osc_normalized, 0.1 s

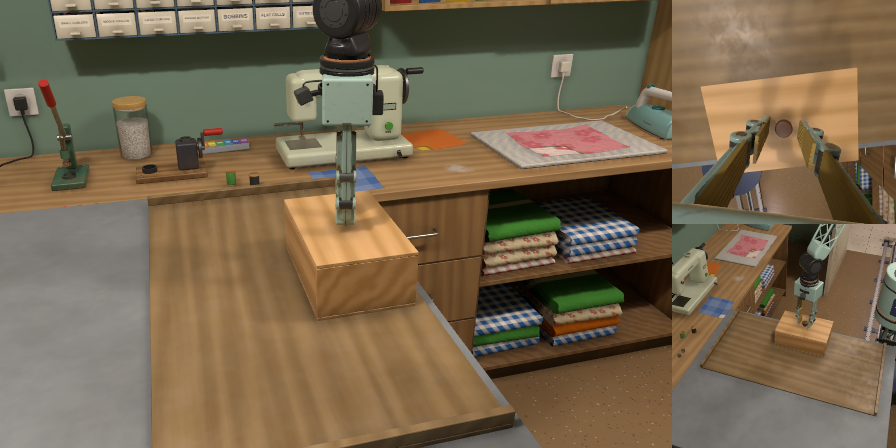R 541 -499 154, 1 0 -100, -25 -97 0, 50. Camera 826 510 622, -23 -87 -44, -97 26 0

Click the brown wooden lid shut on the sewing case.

[0.001, -0.001, 0.126, 0.000, 0.000, 0.000, 0.43]
